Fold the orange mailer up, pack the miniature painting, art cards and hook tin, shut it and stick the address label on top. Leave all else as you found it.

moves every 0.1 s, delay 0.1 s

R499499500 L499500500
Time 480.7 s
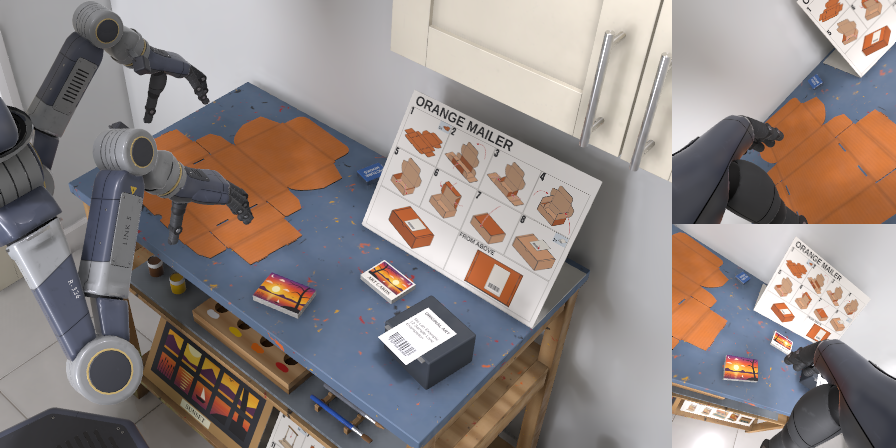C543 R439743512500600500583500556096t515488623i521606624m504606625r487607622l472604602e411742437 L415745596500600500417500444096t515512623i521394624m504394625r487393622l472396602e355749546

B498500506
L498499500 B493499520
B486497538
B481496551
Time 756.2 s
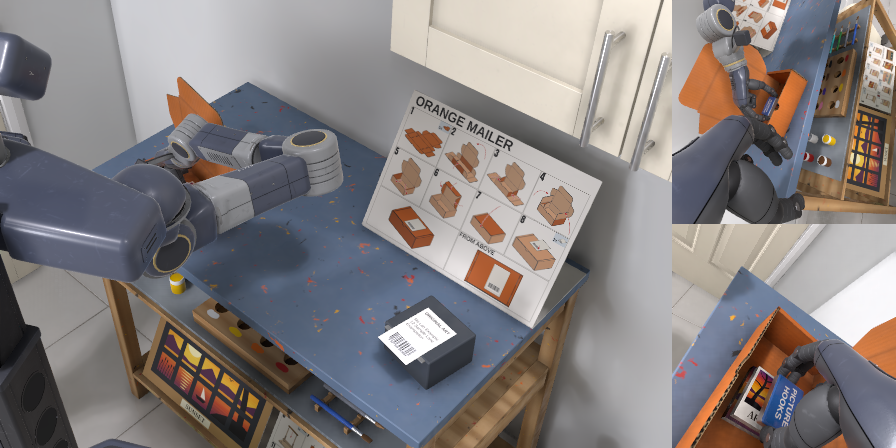C543 R408802601506600503442500582055t515511625i524581625m506582625r490543556l478542551e482730534 L339780581507597524400508496040t515480624i523426625m506425625r490460566l479461560e279788530

R500500499
hold
Rt501512499i499494500m500495500 L500500501499500500500t500501500i500499500m500499500
Rt500504500i500498500m500498500 L503500510493502502500
Rt500499500i500501500m500501500 L506499521487504504500
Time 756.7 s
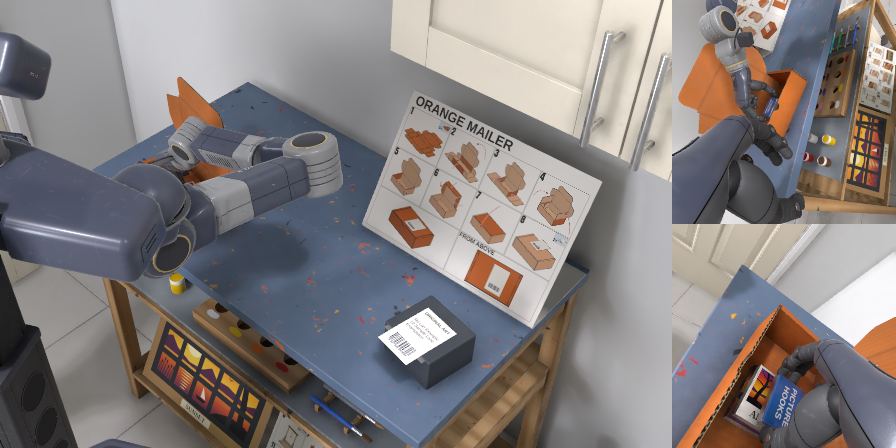C543 R408803601506600504442500582055t515511625i524582625m506582625r490543556l478542551e482731534 L339780581507597523400508496040t515481624i523426625m506425625r490460566l479461560e279788530

Rt500498500i500502500m500502500 L507499526485504505500
Rt500497500i500503500m500503500 L507500523487503504500
Rt500496500i500504500m500504500 L504499513492502502500
R500497498t500489500i500511500m500511500r500498504l500498503
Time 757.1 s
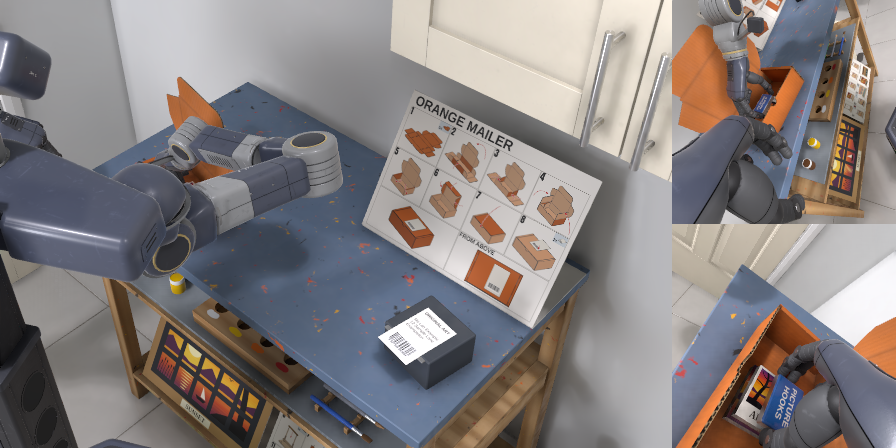C543 R408803602506600504442500582060t515509625i523584625m506584625r490543556l478542551e482731534 L341780590501600502400501500041t515481624i523425625m506425625r490460566l479461560e276777549

R500485497t500484500i500513501m500516500l500499503 L500499498
R499473495r500498507l501498506
R498467486i500507500r500500504l501499503e505480493
R498468473500499500500t500499500r500500502l501498503e508477487
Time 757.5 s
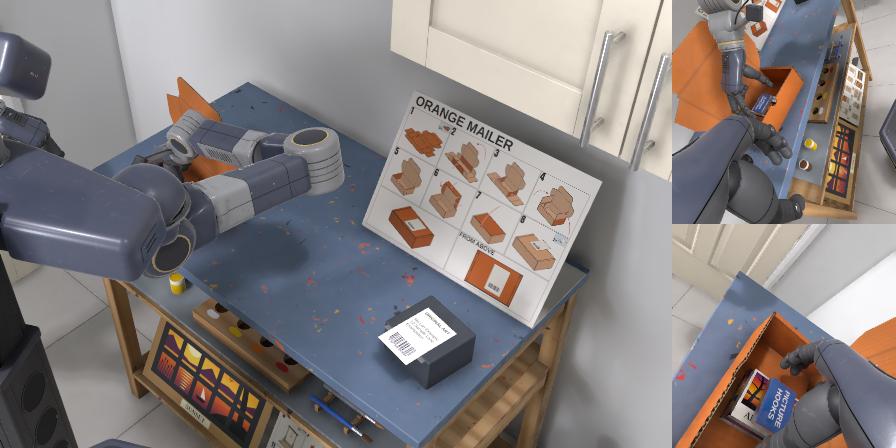C543 R407797601506600504443500582090t515493625i524598626m506599626r490541560l478540554e483728533 L342780591500600499400500501041t515481624i523425625m506425625r490460566l479461560e276776550

R506474463500497500500r500500502l501499503e514480476
R517482460499494501500e521488463
R529488463498490501500r500500502e523494453
R538492469498487501500r500500502l500500501e523501445
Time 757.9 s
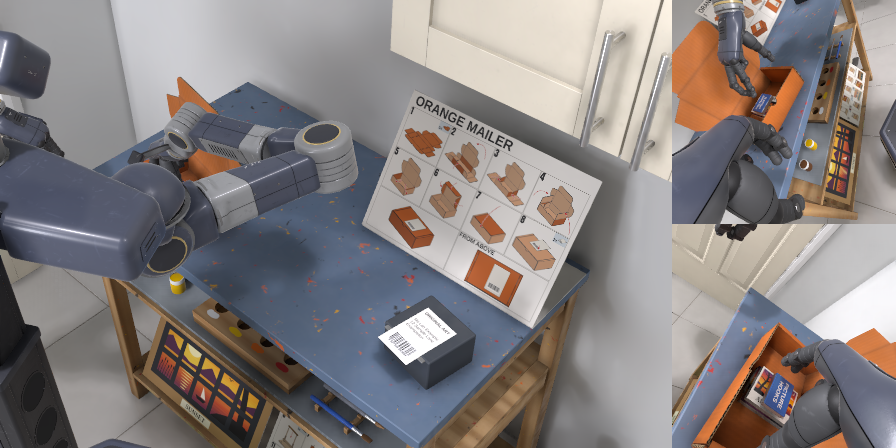C543 R410786587505600504439500579094t515492624i524601626m506601625r490541564l479539558e489719522 L342780591500600500400500501041t515481624i523425625m506425625r490460566l479461560e276776550

R542494472498486502500e518509444
R542494472498486502500r500499501
R541493472498486502500
R540494473498487502500
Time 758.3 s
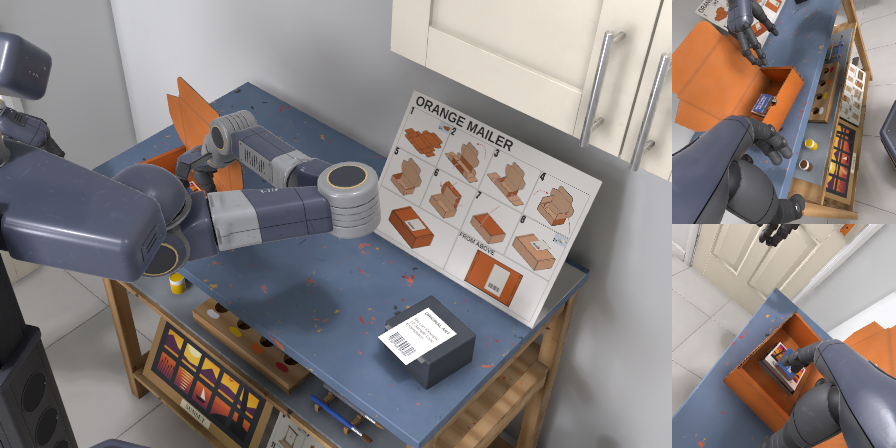C543 R428783573502600502424500565094t515492624i524601626m506601625r490541566l479539559e497722498 L342780591500600500400500501041t515481624i523425625m506425625r490460566l479461560e276776550

R533495478498489501500e501513468
R524496484498491501500e499507483
R513498492e500503491
R504500497
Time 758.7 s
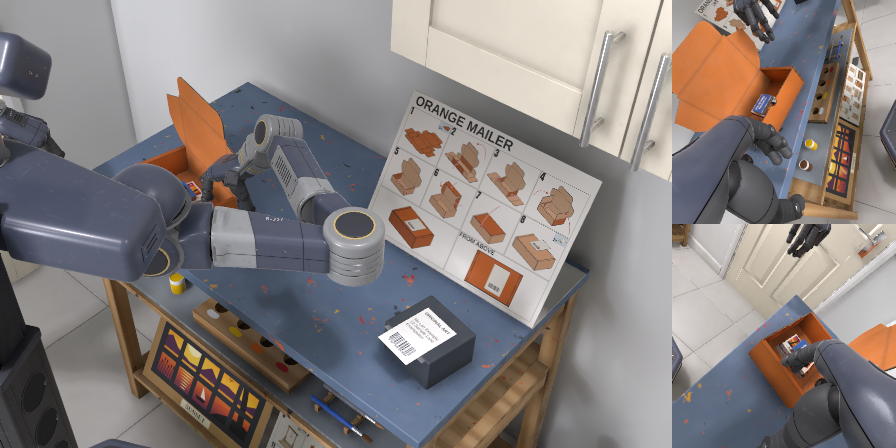C543 R442780563500600501414500552094t515492624i524601626m506601625r490540566l479539559e498729482 L342780591500600500400500501041t515481624i523425625m506425625r490460566l479461560e276776550

hold
hold
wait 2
R500500500 L500499500
R501500500
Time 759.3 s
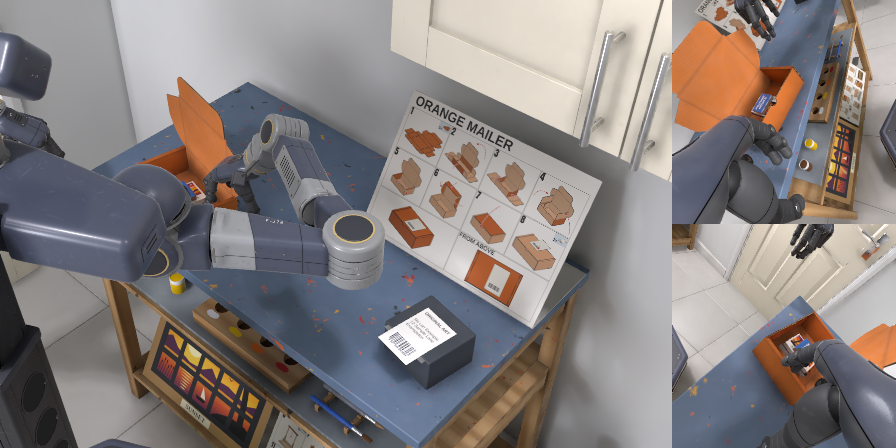C543 R443780563500600500414500551094t515492624i524601626m506601625r490540566l479539559e497729482 L342780591500600500400500501041t515481624i523425625m506425625r490460566l479461560e276776550

hold
hold
hold
B500503497
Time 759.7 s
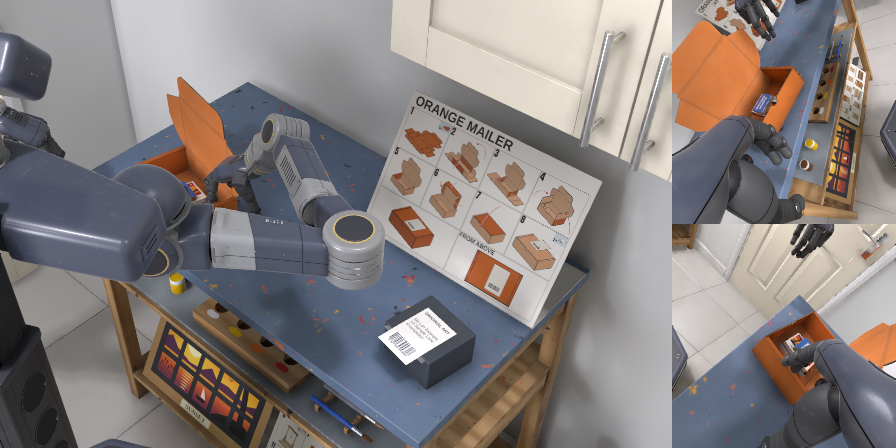C543 R443780563500600500414500551094t515492624i524601626m506601625r490540566l479539559e497729482 L342780591500600500400500501041t515481624i523425625m506425625r490460566l479461560e276776551

B500511489
B499522477
L496500500500500500500 B499533466
B500543456
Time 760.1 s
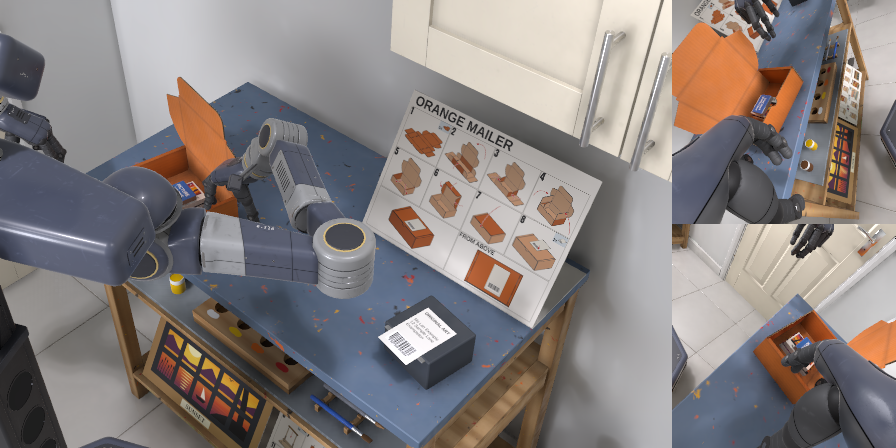C543 R442781561499600500416499554094t515492624i524601626m506601625r490540566l479539559e493729478 L342780593500600500400500505041t515481624i523425625m506425625r490460566l479461560e274776555

B501552447
R499500501 B501558439
B501562435
B501564433
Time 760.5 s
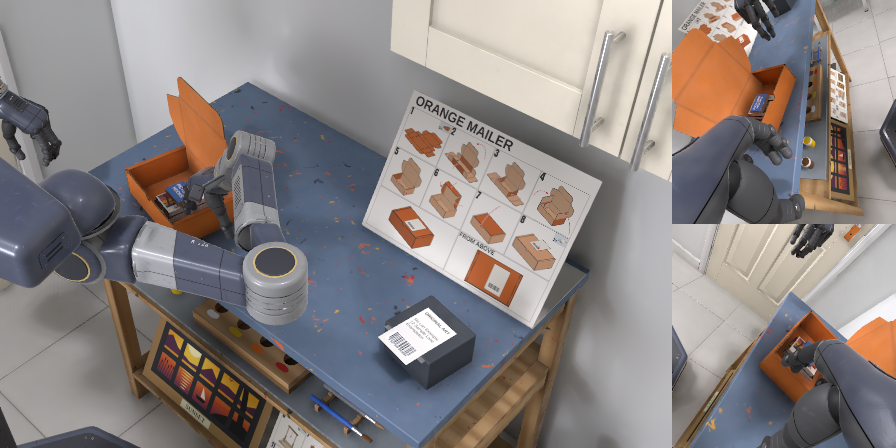C543 R430781554500600500427500569094t515492624i524601626m506601625r490540566l479539559e470729465 L338780604500600500403500523041t515481624i523425625m506425625r490460566l479461560e265776576

B502564433
B502562435
B501557440
B500551446
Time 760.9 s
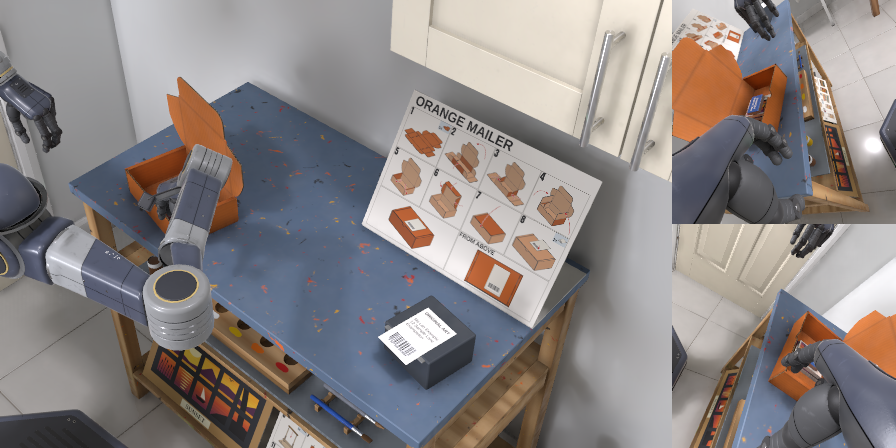C543 R417780549500600500443500582094t515492624i524601626m506601625r490540566l479539559e437729454 L336780617500600500409500542041t515481624i523425625m506425625r490460566l479461560e260776604

B500543454
B500534464
B500523476
B500512488
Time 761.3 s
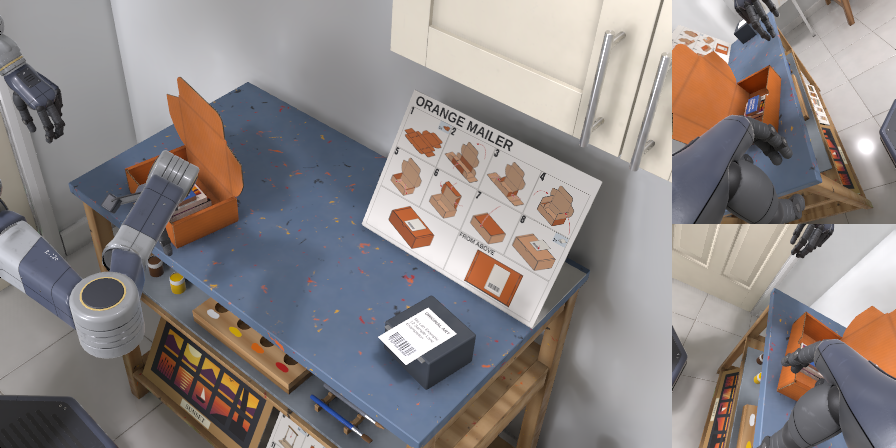C543 R408780547500600500454500589094t515492624i524601626m506601625r490540566l479539559e413729449 L337780625500600499416500554041t515481624i523425625m506425625r490460566l479461560e260776623

hold
hold
hold
R498499500
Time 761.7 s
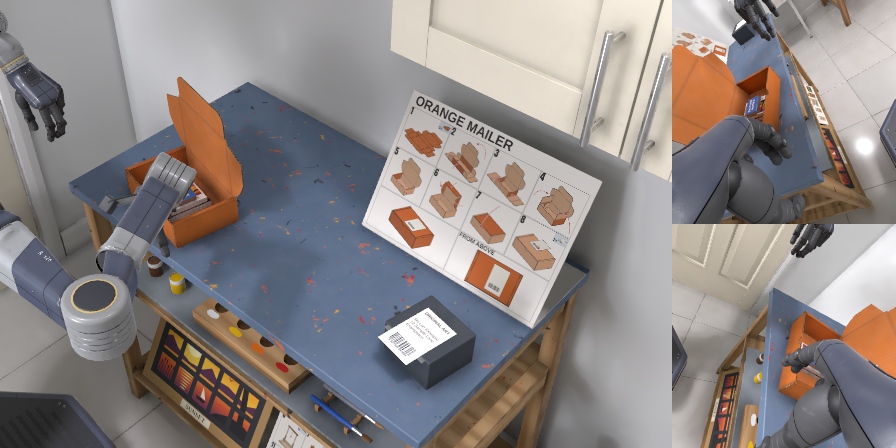C543 R408781547499600500455500589094t515492624i524601626m506601625r490540566l479539559e410729449 L337780625500600500416500555041t515481624i523425625m506425625r490460566l479461560e260776627

hold
hold
hold
hold
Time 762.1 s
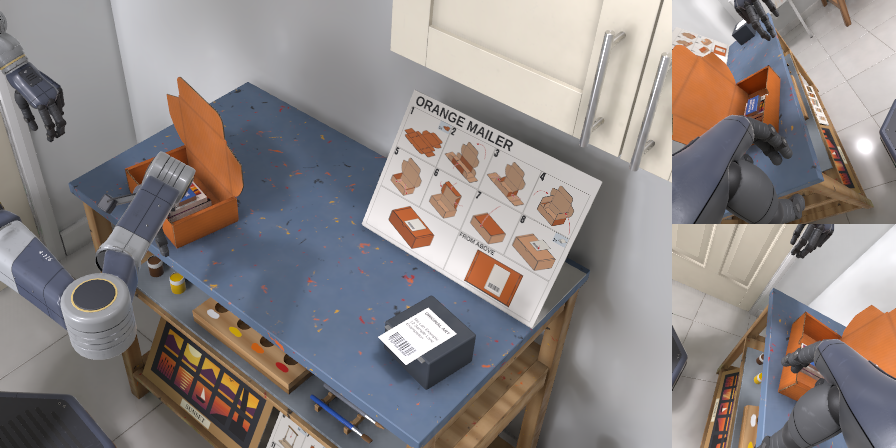C543 R407780547500600500455500589094t515492624i524601626m506601625r490540566l479539559e410729449 L337780625500600500416500554041t515481624i523425625m506425625r490460566l479461560e260776626

R499501508501500499500 L508500505495495502500
R498502518501499498500 L516501511489489503500
R497503527501498498500 L519501514487487503500
R497504533501499497500e518496529 L519501514487487503500
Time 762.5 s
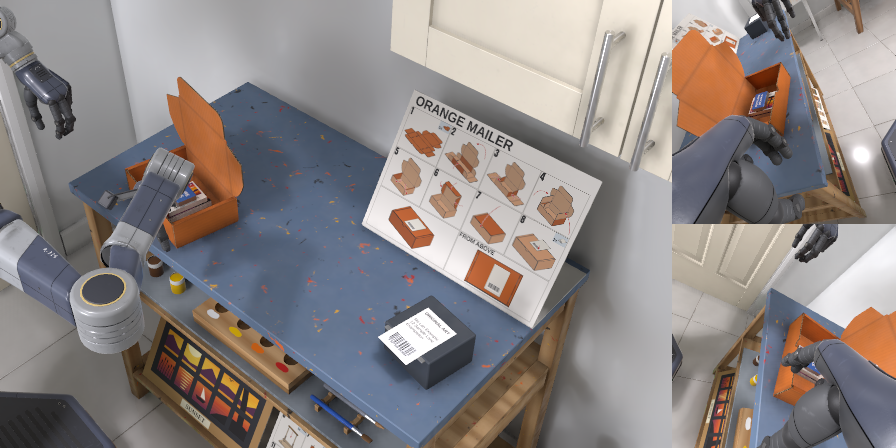C543 R407781552501600501454500589094t515492624i524601626m506601625r490540566l479539559e412729453 L342780628497599489411502545041t515481624i523425625m506425625r490460566l479461560e262775628

R497504535502499497500e517495534 L518501513487488504500
R496503535502498497500 L518501512487488504500
R496504536502498496500 L519501512487487503500
R497504536503498496500 L519502513487487502500
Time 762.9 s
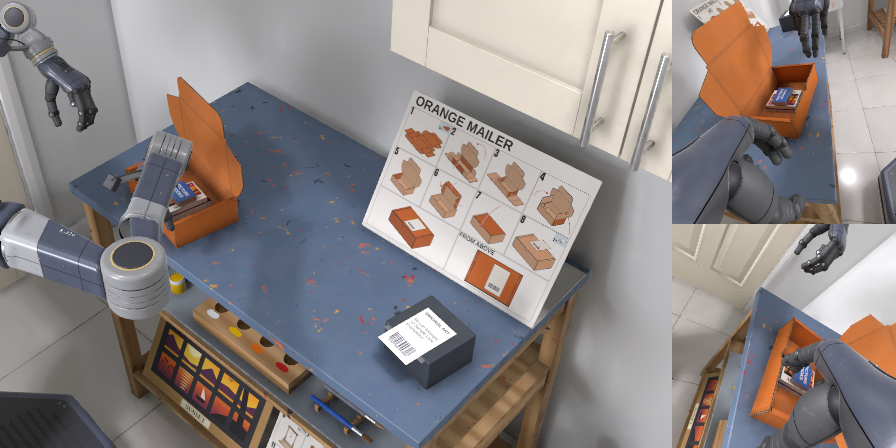C543 R406783569506600503451500587094t515492624i524601626m506601625r490540566l479539559e420728467 L350781633495595468404504527041t515481624i523425625m506425625r490460566l479461560e268773631

R498505536503498497500 L520502513488487502500
R499507536502498497500e508501536 L521502513488487502500
R500509535502497497500 L522502514487487501500e512496504
R501510534502496497500 L523503514487487501500
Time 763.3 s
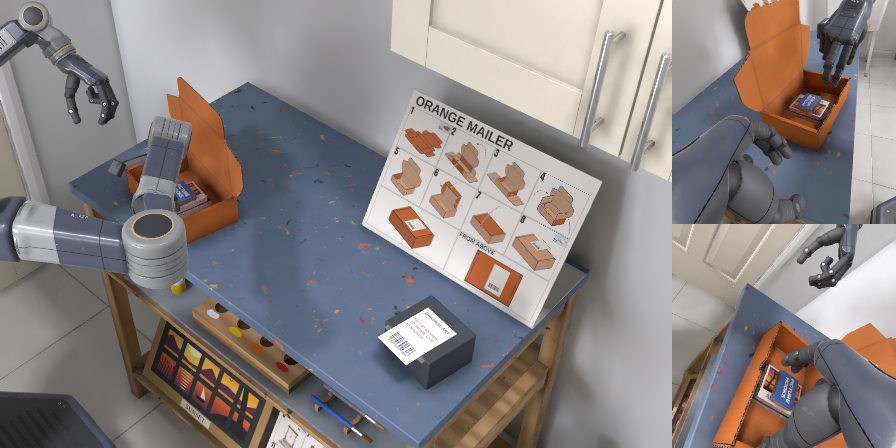C543 R406786585510599506448500586094t515492624i524601626m506601625r490540566l479539559e424729482 L360782638500586449400504506041t515481624i523425625m506425625r490460566l479461560e274773632

R502513532502496497500 L524504514488487500500
R502516529502496497500 L526505515488487499500
R502519521502497498500 L528506516488487498500
R501523512502498499500 L529507516488486497500
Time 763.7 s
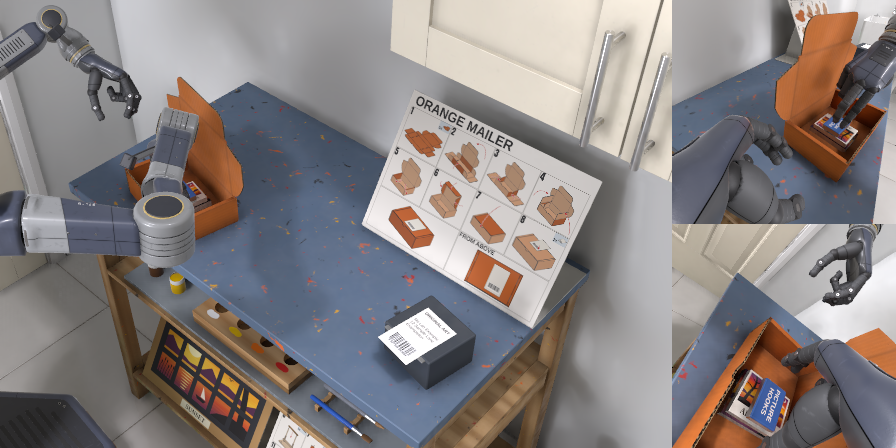C543 R407793599514599509443501582094t515492624i524601626m506601625r490540566l479539559e425733497 L372783645512574434401503486041t515481624i523425625m506425625r490460566l479461560e281772633

R501523504501499499500 L530507515488486496500
R500522500e498512504 L531506515489486495500
R499522499e498511502 L531506515489486496500
R499521499e498511502 L531507515489486496500
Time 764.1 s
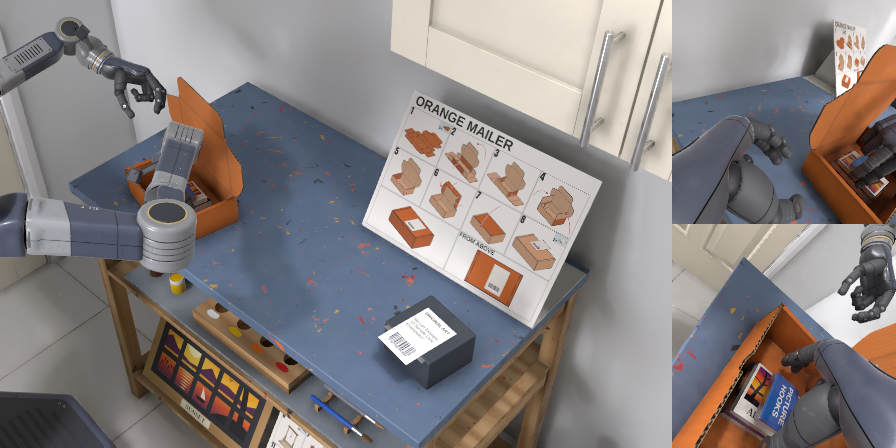C543 R408803602514599510442500582094t515492624i524601626m506601625r490540566l479539559e424739501 L387786652530560426406504465041t515481624i523425625m506425625r490460566l479461560e288772632

R500517499 L531507516489486496500
R500512499 L530507514489486496500
R499509499 L528505506491489497500e516497495
R499507498i500501500 L523503497494492497500e511499496
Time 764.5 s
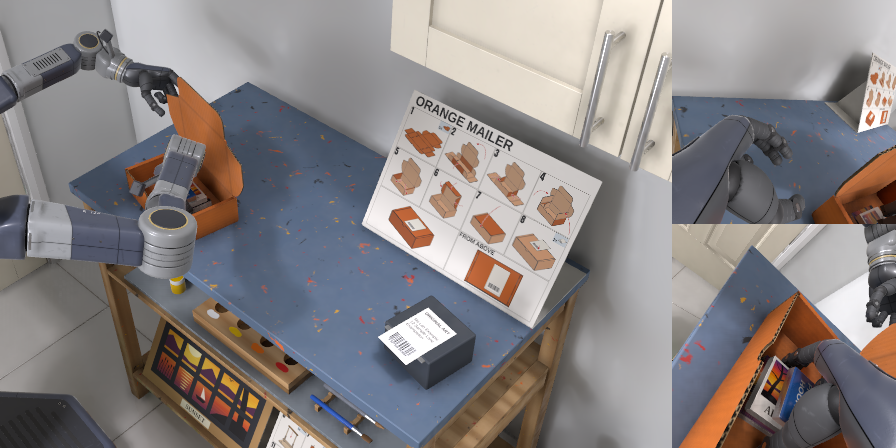C543 R408810602514598510442500582094t515492624i524601626m506601625r490540566l479539559e423744501 L401789659548544424415500447041t515481624i523425625m506425625r490460566l479461560e297772630

R499507498 L513500496e506501497
Ri501501499
L500500500
Ri501502498
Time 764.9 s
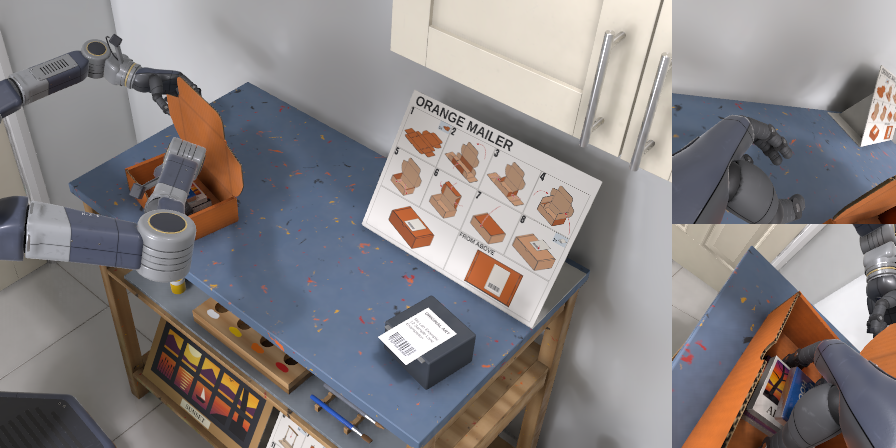C543 R408811602514598511442499582094t514492624i523601626m506601625r490540566l479539559e423745501 L406789657553541425418500443041t515481624i523425625m506425625r490460566l479461560e300772629

Rt501501500i502504498m501501500
Rt502501500i502504497
Ri502505497m501502500 L500499500
hold
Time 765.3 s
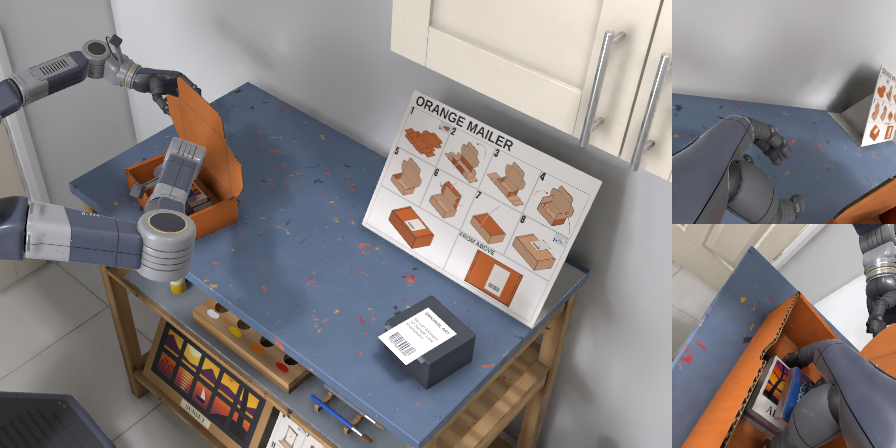C543 R408810602514598511442499582095t514492624i524603625m507601625r490540566l479539559e423745501 L406789657553541425418500442041t515481624i523425625m506425625r490460566l479461560e300772629

Rt502502501i501502499
Ri500499500m500501501
Ri500498501
Ri500497501 L500499499
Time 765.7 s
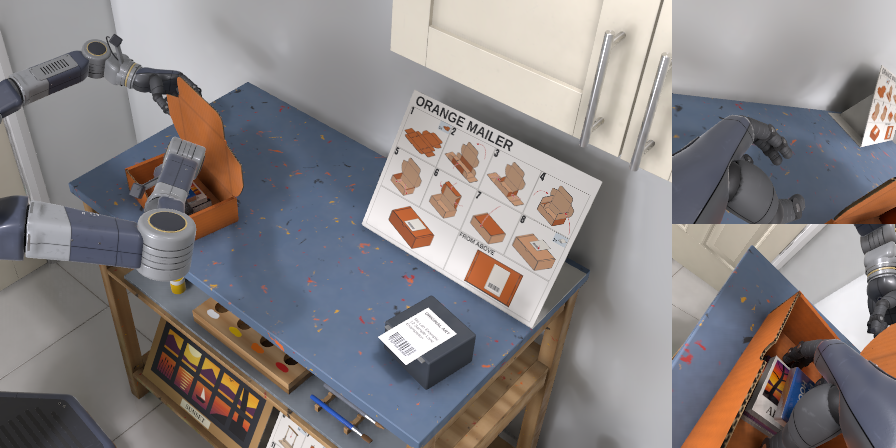C543 R408811602514598511442499582096t514491624i525605623m506601625r490540566l479539559e423745501 L407789658553541425418500442041t515481624i523425625m506425625r490460566l479461560e300772629

Ri500497502 L503499494
Rm500502501 L509499485
Rt502503501i500496502 L513500478
L513500475
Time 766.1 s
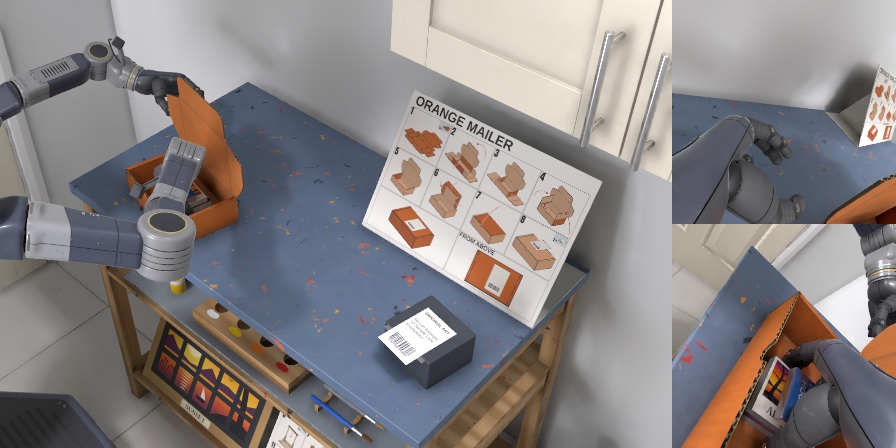C543 R408811602514598512442499582096t515492624i524604624m506601625r490540566l479539559e423745501 L409789653553541425418500443041t515481624i523425625m506425625r490460566l479461560e300773628

Ri499496501 L507500478
Ri499495501 L495500482
Rt503503501 L487500485
Ri499495502 L486500485t501501501
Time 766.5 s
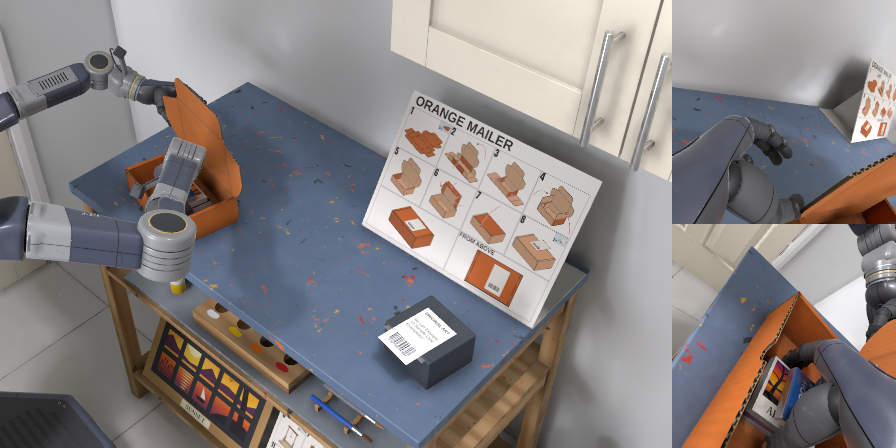C543 R408811602514598512442498582095t515492624i524603625m506601625r490540566l479539559e423745501 L410789645553541426418500442040t514480624i523425625m506425625r490460566l479461560e298778625

Ri499494502m501503501 L489500484t501503501
L492499481t502507501
L498499479t502509501e492506495
Rt502503500m500504500 L504500479t503511502
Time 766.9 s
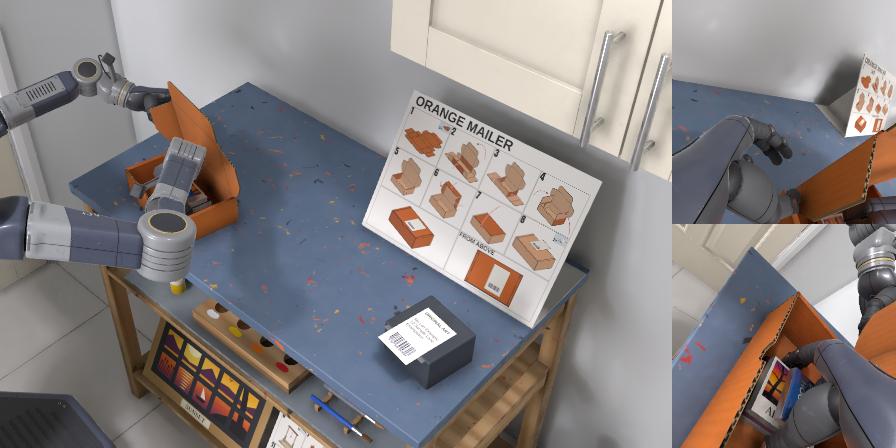C543 R408810602514598512442498582094t515492624i524602626m507600626r490540566l479539559e423745501 L406789638553541426419501442035t513475623i523425625m506425625r490460566l479461560e292783621

Ri500495501 L510500481t503512502
L515500485t503509501
Rt502504501m500504500 L517500489
Rm500504500 L517501493
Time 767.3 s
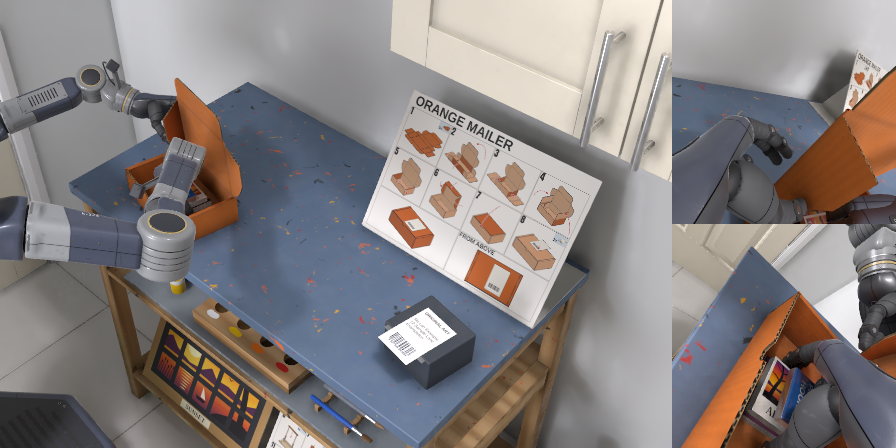C543 R408810602514598512442498582095t515491623i523602625m506601626r490540566l479539559e423745501 L411789632553541425418500443046t515486625i523425625m506425625r490460566l479461560e293784620

L513500496t502500500
L507500498t501498500
Lt501496500
Rt503505502i501494501m501500500 Lt501495500
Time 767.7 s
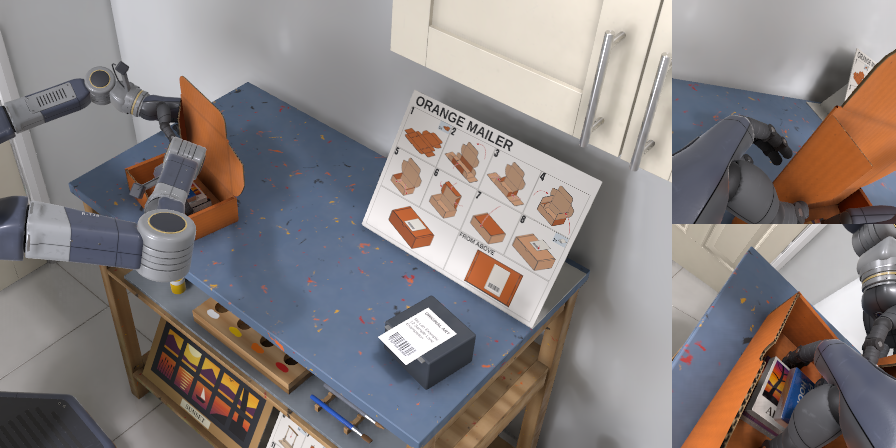C543 R408810602514598512442498582096t515492624i523602625m506604626r490540566l479539559e423745501 L415789630552541425418500443048t516488625i523425625m506425625r490460566l479461560e297783620

Rm500499500 Lt501494500
Lt500493500
Rm500498499
Rt500504501i500496501m500499500 Lt499494499
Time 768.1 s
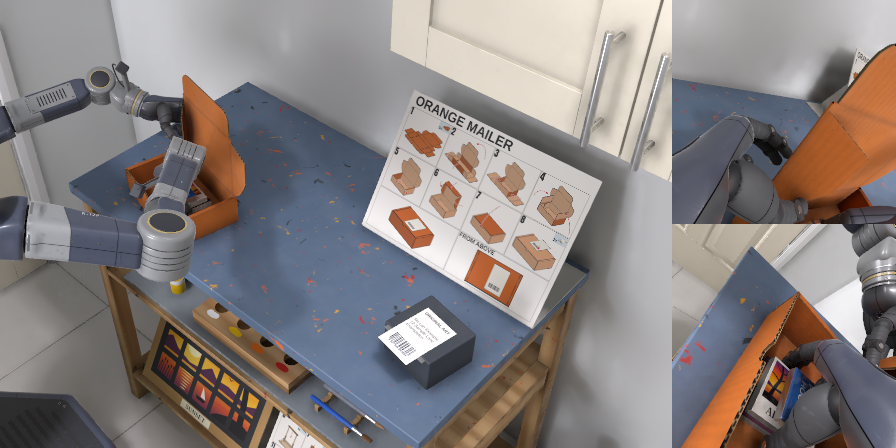C543 R408810602514598512442498582095t515492624i523602625m506604626r490540566l479539559e423745501 L415789630552541425418500443045t516485625i523425625m506425625r490460566l479461560e297783620

Rt500508502i500495502m500497501r500501498l500501498 Lt499494499
Rm500498501r500500497l501500497 Lt499498499i500503500m500503500
Rt500507501i501495501r500500497l501500497 L499500500t499500500i500504501m500504501
Rt501509502i501494501m500496500r500500497l501501497 L498500499i500504500
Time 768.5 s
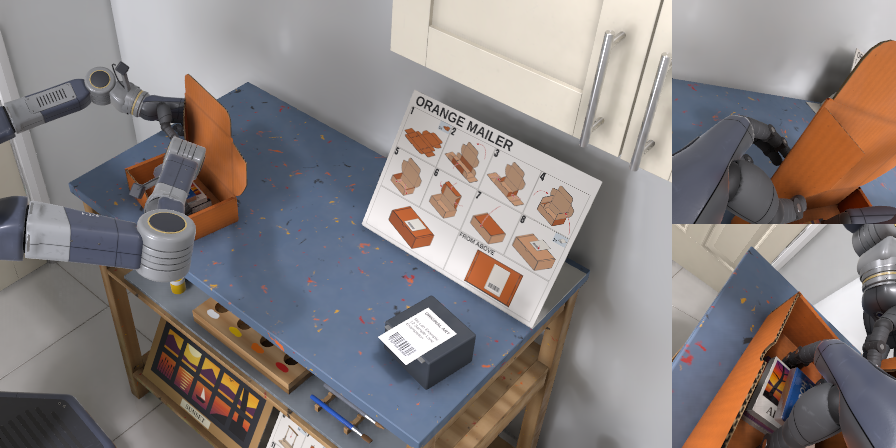C543 R408810602514598511442499582094t514494625i523602625m506603626r490541564l479539558e423745501 L415789630552541425418500443042t516482624i523426625m506425625r490460566l479461560e297783620

Rt501511502m500495500r500500497l501500498 L498500498t499500500i500505500m500505500
Rt501510502m500496501r500500497l500500498 L498500498i500506500m500506500
Rt501506501i500495501m500499500r500500497l500500498 L498500498m500506500
Rt501504501i500496501m500501500 L498500498i500505500m500505500
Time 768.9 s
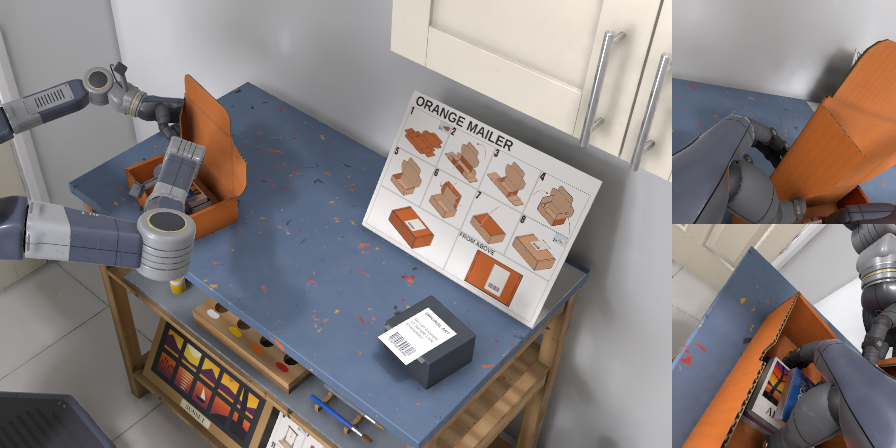C543 R408810602514598511442499582091t514495625i523602625m506600626r490540560l479539554e423745501 L414789629553541425418500443037t515484624i523433626m506432626r490460566l479461560e296783620

Rt501502501i500497501r500501499l500501499 L498500498i500506500m500506500
Rt501501500i501498501r500501501l500501501 L498500498i500506500m500506500
Rt501500500m500502500r500501502l500500502 Li500506500m500506500
Rr500500503l500500503 Li500506500m500506500
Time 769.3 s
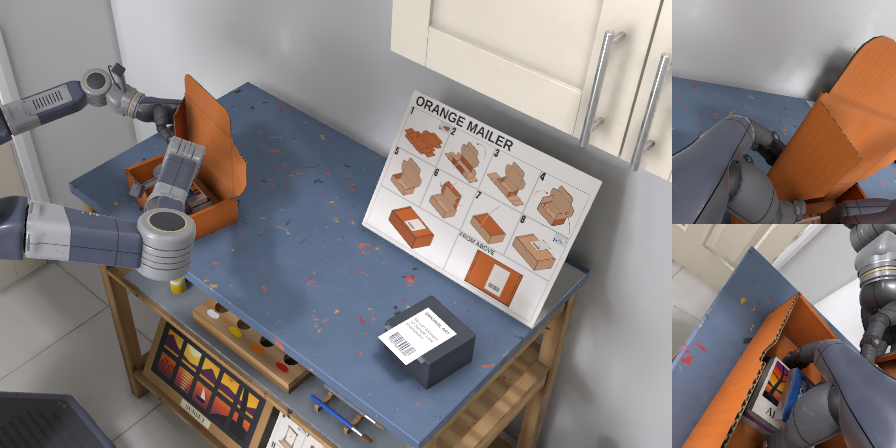C543 R408810602514598511442499582091t514495625i523602625m506600625r490541559l479540554e423744501 L413789629553541425418500443030t514485624i523439626m506439626r490460566l479461560e295784619

Rt501499500 Lt501487499i499505498m500504498r500500499l500500499
Ri501499500m500502500r500500502l500500502 Lt502476495i499508496m500507495r500500497l501500497
Rr500500502 Lt504467491i498512494m499510493
Rt501501500i501498500m501500500 Lt503469491i498513494m499511494r500500497l501499497
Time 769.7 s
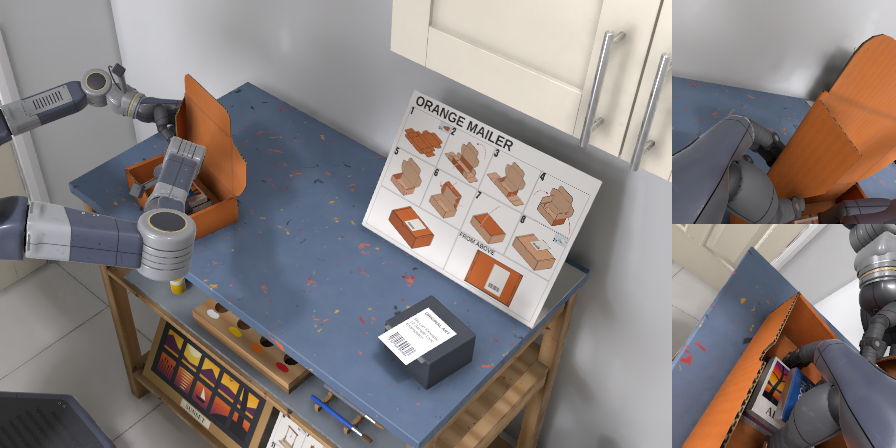C543 R408810602514598511442499582093t514494625i523602625m506602625r490541562l478540556e423745501 L413790628553541425418500443023t514480624i524442625m506442624r490460564l479461558e295784619

Rt501502501m500499500 Lt504477493i497513495m499511495r500500497l501500497
Ri500497501r500500499l501500499 Lt501487496i497513495m499513495r500500497l500500498
Lt501486495i497514495r500500497l500500498
Rt501501500i500498501 Lt502484495i498515495m501514494r500500497l500500498
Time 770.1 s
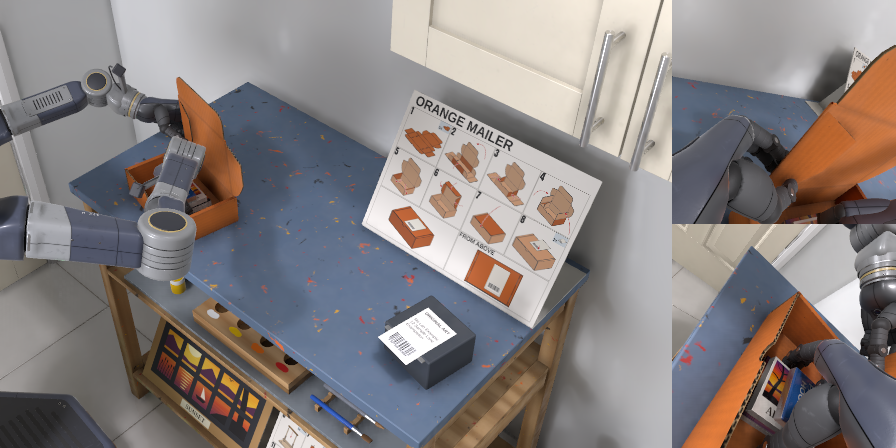C543 R408810602514598511442499582093t514495625i523602625m506602625r490541563l479540556e423744501 L413789628553541425418501443001t515465621i521448623m502448623r490460561l479461555e295784619

Rt501500500 Lt503482494m503514494l500499498
Rl500500501 Lt503480493i499515494m503514493r500499498l500499498
Lt502481493
Rt501500500m500501500r499500501 Lt501483495i498512495m498512494r500499499l500499499
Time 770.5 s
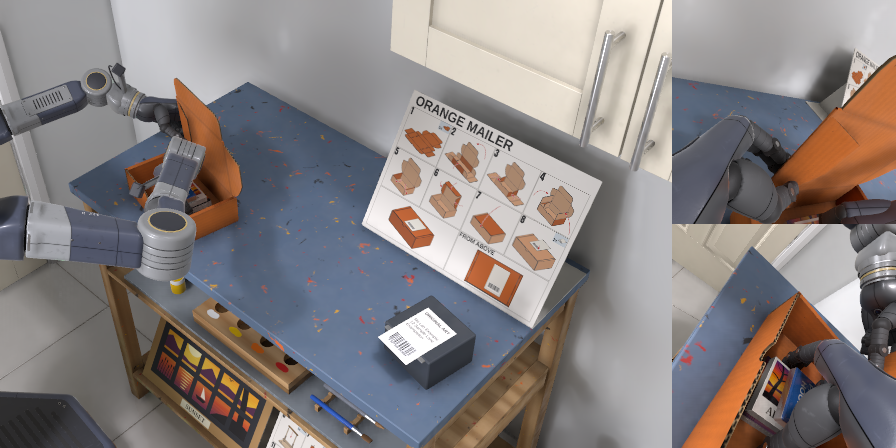C543 R408810602514598511442499582093t514494625i523602625m506602625r491541562l479540556e423744501 L413789629553541425418501442001t515466622i523451624m507450624r490460558l479460552e295784619

Lt500487496i497507497m499507496r500499499l500499499
Rl500499501 Lt499490497i498505498m498505497
R500504498r500500501 Lt499496499i499503499m498503499r499499499l500499499
R500492499t501499500 Lt499499500i500501499m499502499r499499499
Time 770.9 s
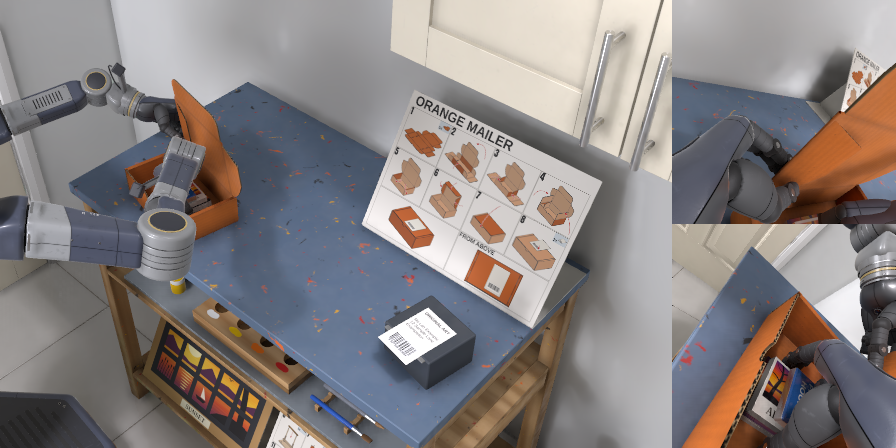C543 R408810602514598511442499582093t514494625i523602625m506603625r490541563l479539557e423745501 L413789629553541425418500442002t515467623i523451625m506450624r490459557l478459551e295784619

R500477499 Lt499501501i500501500r499498499
R499460498t501498500i501500500m500498500r500500502l500500502e504478499 Lt499500500r500499500l501500501
R499452493e504473494
R497458479499502502500e504475479 Lt500495499i499504499m500505499r500500501
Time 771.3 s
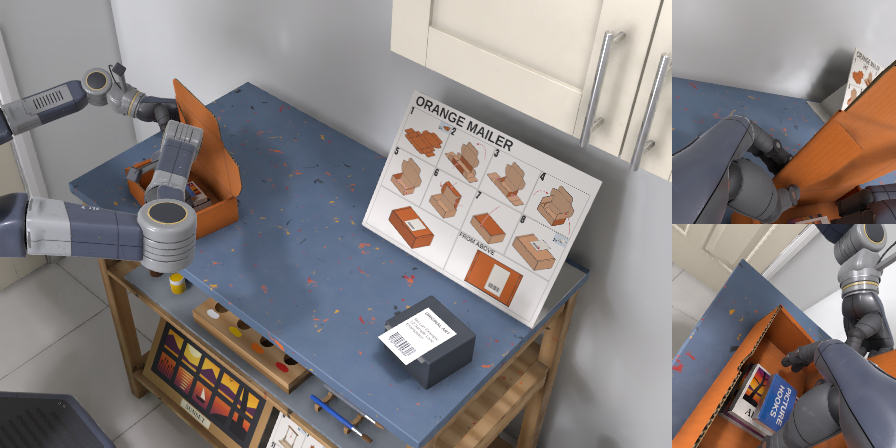C543 R408798601514598510442500582094t515492624i524601626m506602625r490541565l478539559e424739500 L413789629553541425418500442005t514470624i524450625m506449625r490457556l478458551e295784619

R497469465498504504500 Lt500494499i499505499l500501501
R503479461497508507500
R510485465496512510500
R513491471496513512500e496500471 Lt500497499i500501499m499501499
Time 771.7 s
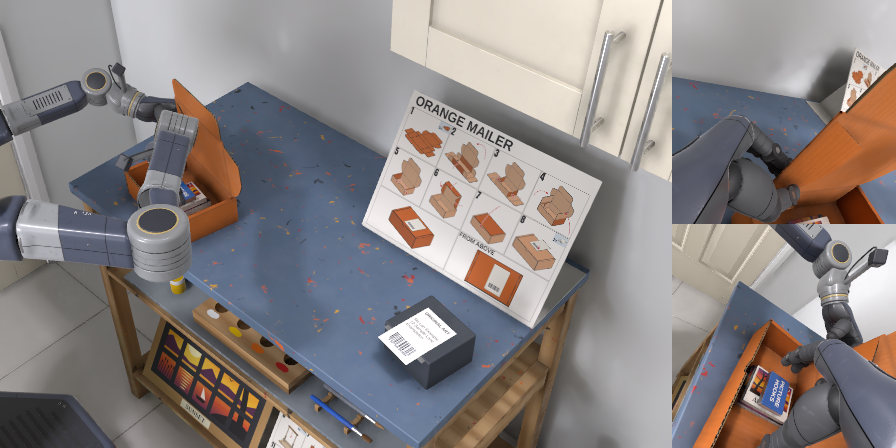C543 R408786587508600506450499587094t515492624i524601626m506601625r490541566l478539560e425731487 L413789629553541425418500443003t514470624i523453625m507452625r490457557l478459552e295785620

R514494476496513512500e496499478 Lr500501501l501500501
R515495479496514512500 Li500499500r500501502l501501502
R515496479496514512500 Lt500497500i500498501r500501503
R515496480497514511500 Lt500498500m500500501r500501503l500501503
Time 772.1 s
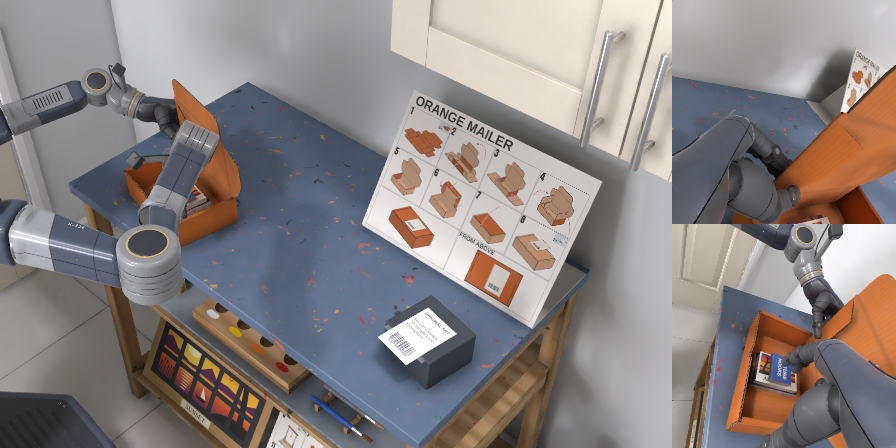C543 R414783576490599501470496595094t515492624i524601626m506601625r490541566l478539560e423731476 L413789629553541425418500442003t514471624i523453624m506451625r490458559l479460553e295784619

R515496481497513511500 Lr500501503
R515496482498513512500e495501486 Ll500500502
R514498484499514512500 Lt500499500r500500502l501500502
R514499486499514511500 Lr500500502
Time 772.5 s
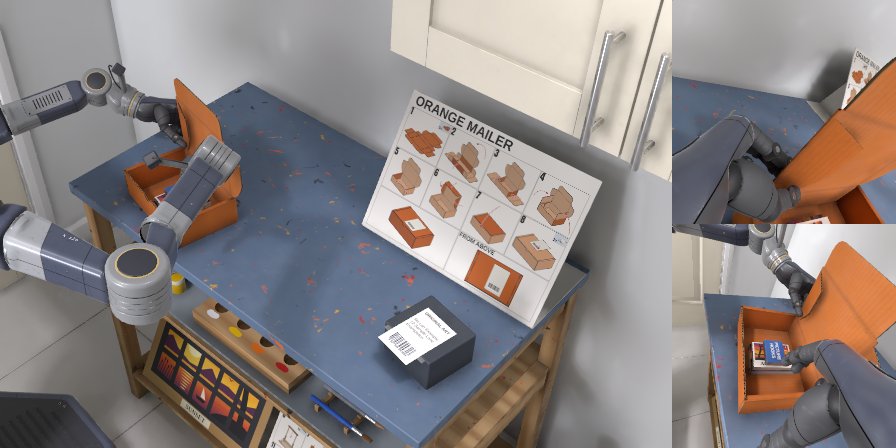C543 R421781568472596502491496600094t515492624i524601626m506601625r490541566l478539560e420732468 L413789629553541425418500443005t514471624i524451625m506451626r490460562l478460556e295784619

R515499487500513512500
R514500488501513512500 Ll500500501
R514501490501513512500 Lt501498499r500500501
R513501491502513511500e494509491
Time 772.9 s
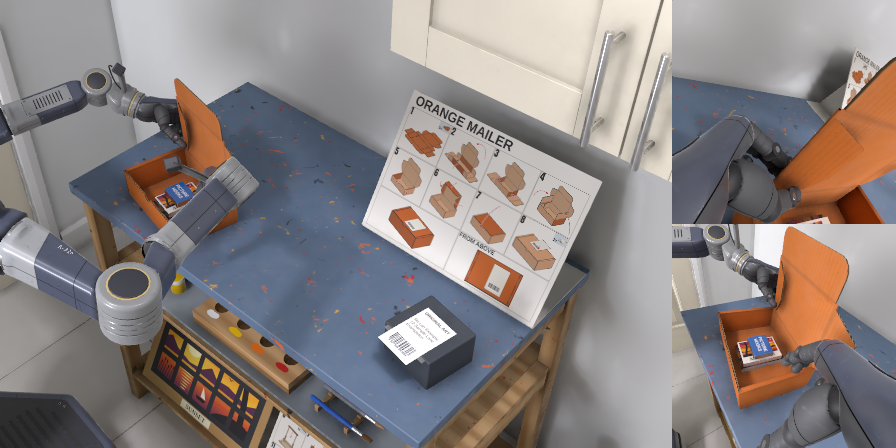C543 R427781563456589510513496599094t515492624i524601626m506601625r490541566l478539560e417736461 L413789629553541425418500443006t514472625i524451625m506450626r490460564l479460558e295784619

R513501491503514511500e494508491
R513502492503514512500
R513503493503513512500 Lm500501499
R513503494503513511500 Lt500497500m500502499
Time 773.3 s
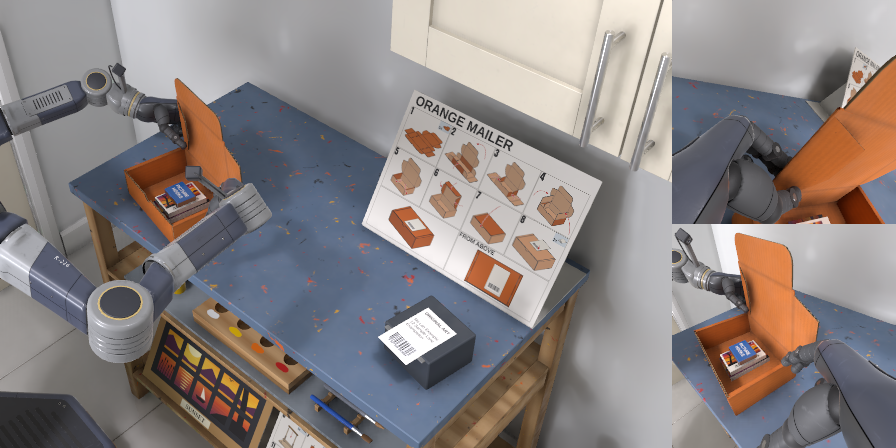C543 R432782560444579524534496594094t515492624i524601626m506601625r490541566l478539560e414740457 L413789629553541425418500442007t515472624i524451625m506450626r490459565l479460558e295784619

R513502494503514511500 Li500501499m500502498r500500499
R512502494504514511500 Lt500495499i500502499l500500499
R511503494503512510500e494509495 Lt500496499m500501499r500500498
R506502496502507506500e497502497 Li500499500
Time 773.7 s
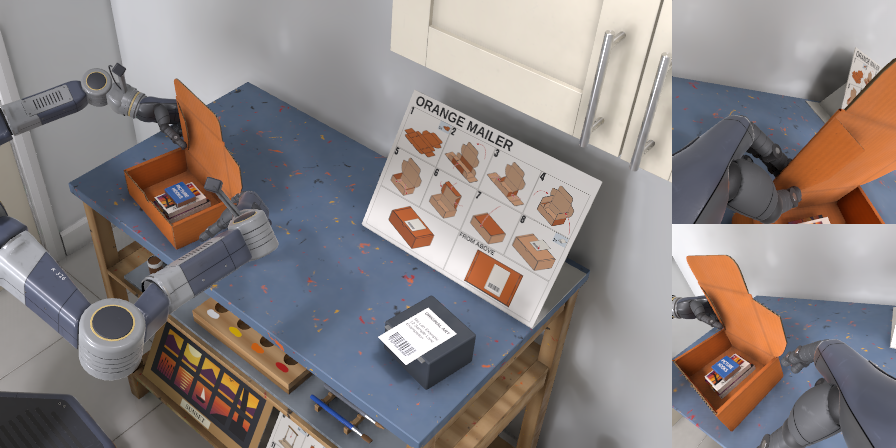C543 R438783558438567540553499585094t515492624i524601626m506601625r490541566l478539560e410746453 L413789629553541425418500443005t514472624i523453625m506451625r490459564l479460558e295784619

R501500499 Lt501497500
Lr500500501
Lt501498500l501500501
hold
Lr500500501
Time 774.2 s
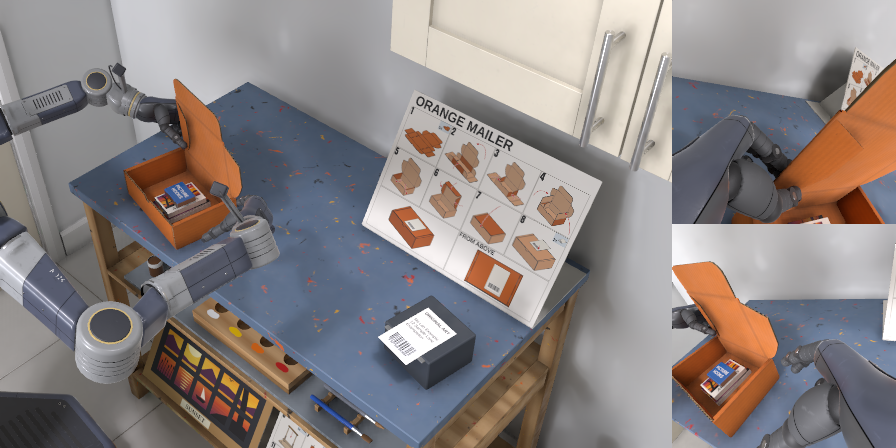C543 R440783557437564544557500582094t515492624i524601626m506601625r490541566l478539560e409746452 L413789629553541425418500442005t515472625i523453625m506451625r490460564l479460558e295784619

R498499500
R497498500
hold
hold
Lr500500501l500500501
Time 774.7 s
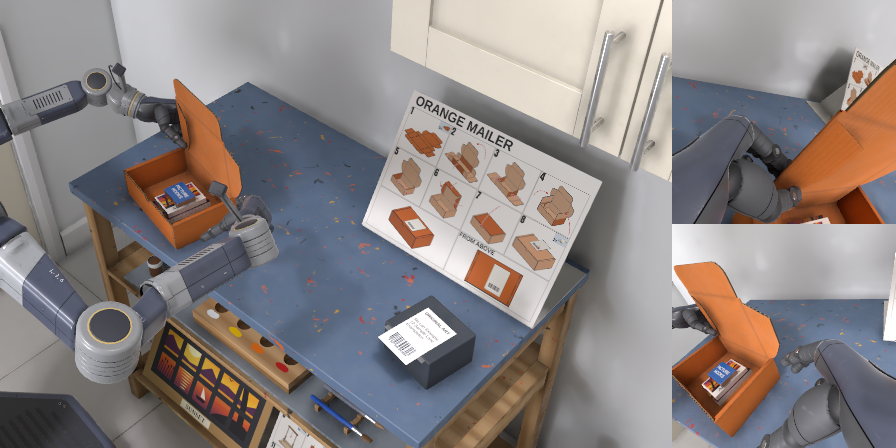C543 R439783557437564543557500582094t515492624i524601626m506601625r490541566l478539560e409746452 L413789629553541425418500443005t515472625i523453625m506451625r490460565l479460558e295784619

hold
L498499500t500499499i500499500
L496499500t500499500i500499500r500500499l500500499
L495500500t500501500i500498501m500498500
L495500501t500502500i501495502m500497500
L495499501t500503500i501495501m500495500
